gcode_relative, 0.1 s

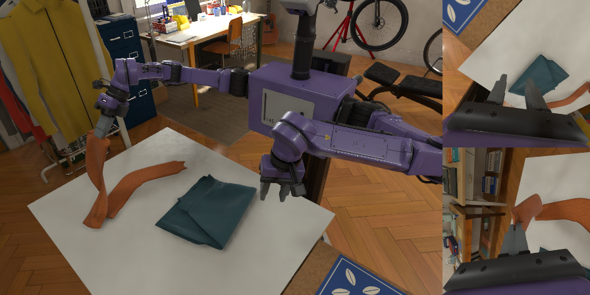R 628 -366 1102, 64 -8 -76, -72 -40 -57, 3. L 460 158 1033, 0 -17 -99, 63 -77 13, 40. Base. Camera 904 400 1567, -58 -54 -60, -65 76 -5

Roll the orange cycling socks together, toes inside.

T1 G91 G1 X-4.6 Y-1.1 Z-3.1 A-0.2 B0.7 C-1.3 S0.0
